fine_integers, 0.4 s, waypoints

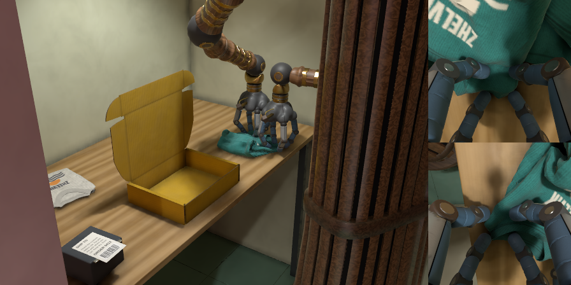R 482 -105 26, 0 1 -100, 95 -30 0, 46, tips 0 -33 179, 32 0 179, 0 33 179, -33 0 179. L 639 -92 21, 0 0 -100, 30 96 0, 46, tips 0 32 178, 33 0 178, 0 -33 179, -33 0 179. Base. Camera -875 864 829, 80 -41 -43, -46 -89 -1
48183,-10472,2621,-25279,-18610,-110,4554,0,-3258,17871,3245,21,17902,10,3256,17884,-3279,-28,17890,63946,-9175,2065,4689,31042,-5,4552,0,3208,17846,3256,-15,17837,44,-3305,17852,-3257,-10,17878,0,0,0

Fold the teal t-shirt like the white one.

48194,-10503,2363,-25282,-18614,-86,3825,0,-2858,17771,2743,29,17749,10,2655,17683,-2679,-28,17690,63911,-9166,1804,4694,31006,-33,4103,0,3000,17745,2703,13,17675,44,-2805,17652,-2758,-10,17678,6,-4,-1
